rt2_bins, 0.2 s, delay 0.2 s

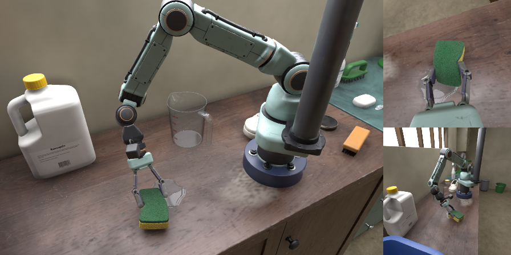R 269 239 44, -45 44 -77, 70 71 0, 48. Camera 52 607 545, 25 -77 -59, -95 -30 0

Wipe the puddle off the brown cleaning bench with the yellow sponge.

0 129 122 117 128 128 128 127
